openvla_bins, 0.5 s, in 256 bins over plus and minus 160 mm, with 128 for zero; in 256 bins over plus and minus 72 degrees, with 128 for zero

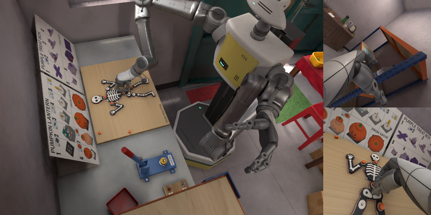R -222 -96 1289, -14 60 78, -99 -1 -17, 0, tips 19 45 122, 20 57 123, 7 47 76, -11 44 68. L 210 102 592, -92 29 -26, -38 -84 38, 104, tips 9 10 133, 25 -112 135, 7 -113 135, -11 -113 131. Base. Camera 1108, 11 -52 -85

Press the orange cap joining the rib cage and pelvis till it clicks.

127 134 137 127 128 128 1 128 132 126 128 124 126 128 128 124 128 129 126 129 128 128 128 128 128 255 128 128 128 128 128 128 128 128 128 128 128 128 128 128 128
